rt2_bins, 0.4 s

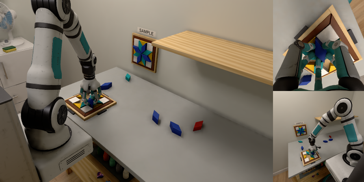R 413 245 50, 0 0 -100, 9 100 0, 41, tips 0 -28 146, 29 -9 146, 18 24 146, -16 21 146, -18 -6 146. Base. Camera -145 -577 722, 64 56 -52, 68 -74 4

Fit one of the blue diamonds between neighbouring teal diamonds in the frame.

0 128 128 128 128 128 128 184 128 125 129 132 127 129 131 131 129 126 130 128 126 126 129 128 128 128
